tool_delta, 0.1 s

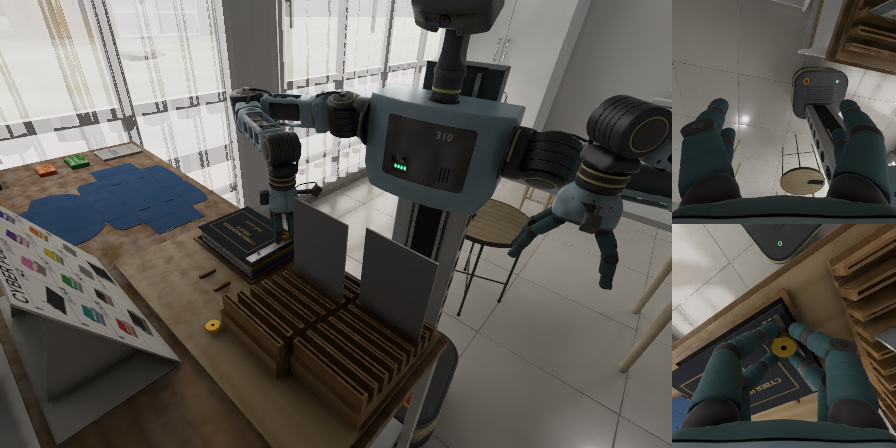R -102 493 700, 0 100 0, 30 0 -95, 9, tips 19 -13 132, 19 13 131, -19 13 132, -19 -13 131. L 383 342 446, 0 100 0, -85 0 53, 112, tips 19 66 131, 19 -66 131, -19 -66 131, -19 66 131. Base. Camera 576, 3 55 84, 100 -5 0

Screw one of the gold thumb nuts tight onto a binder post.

R500500500500500501491t500506500i500494500m500494500r500505500 L500500500500500500500 B500500500
